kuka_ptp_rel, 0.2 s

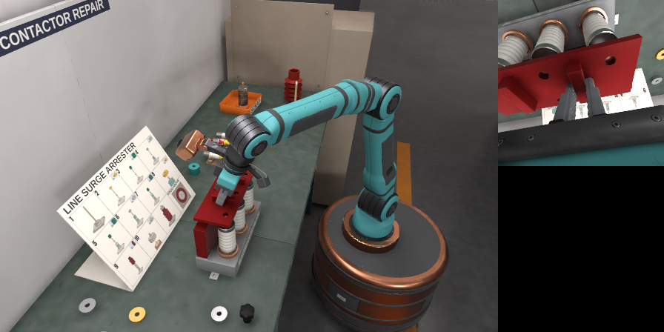R joints -39 14 72 -17 83 57, 707 443 210, 32 -11 -94, 30 95 0, 16. Camera 642 1196 878, -1 -80 -60, -100 2 -1

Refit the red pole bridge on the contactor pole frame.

PTP_REL {A1 0.03, A2 -0.14, A3 1.20, A4 -0.04, A5 -1.02, A6 0.28}
GRIP(0.4)
